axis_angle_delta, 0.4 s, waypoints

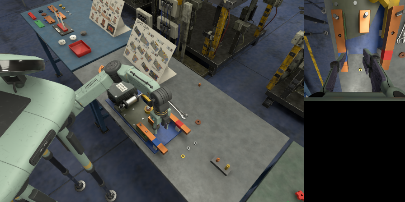R 319 -498 136, -1 -2 -100, 81 -58 0, 48. Base. Camera -184 -598 1005, 60 17 -79, 28 -96 0

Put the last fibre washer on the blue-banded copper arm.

position: 11.6 -10.0 -0.6; rotation: 0.26 -0.18 -0.95 5.2
base: 0.0 0.0 0.0
